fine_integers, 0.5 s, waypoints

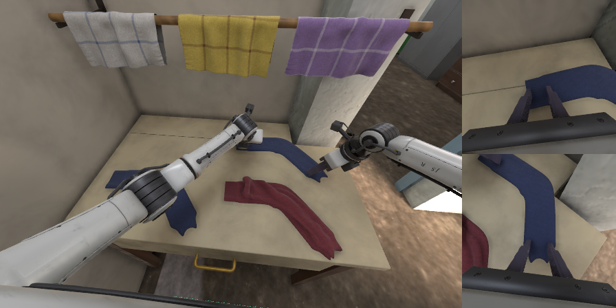R 570 -278 799, 29 18 -94, 52 -85 0, 44. L 689 6 799, 58 -1 -82, -1 -100 0, 39. Base. Head 6 49. Camera 148 8 1338, 66 7 -75, 10 -100 0
57039,-27762,79919,-28937,-8166,-5058,4428,68900,644,79912,29901,-174,9474,3895,0,0,0,993,8502

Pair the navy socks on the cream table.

57033,-27756,79749,-28938,-8171,-5060,4428,68967,598,79783,29915,-166,9451,3892,0,5,3,994,8493
